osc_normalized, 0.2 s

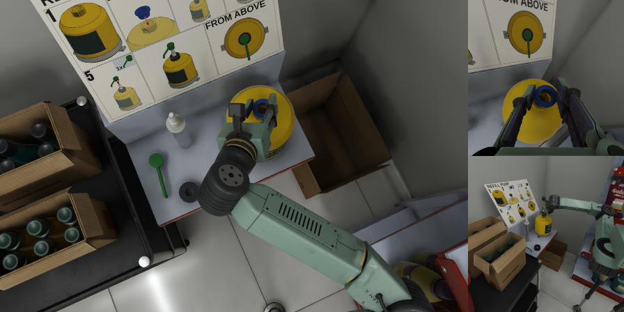R 676 -355 233, 48 -65 -59, -59 -74 33, 38. Base. Camera 488 -169 1005, 17 -11 -98, -53 -85 0

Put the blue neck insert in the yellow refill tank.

[0.016, -0.007, -0.046, -0.042, 0.031, 0.001, 0.54, 0.000, 0.000, 0.000]
